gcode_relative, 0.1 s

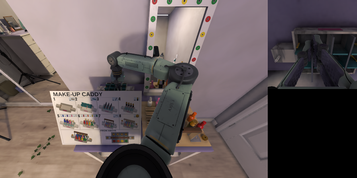R 732 111 77, 1 0 -100, 1 100 0, 3. Base. Camera 238 0 554, 72 0 -70, 1 -100 0

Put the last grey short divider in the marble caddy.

G91 G1 X-0.1 Y0.1 Z-3.0 A0.0 B0.0 C0.0 S0.0
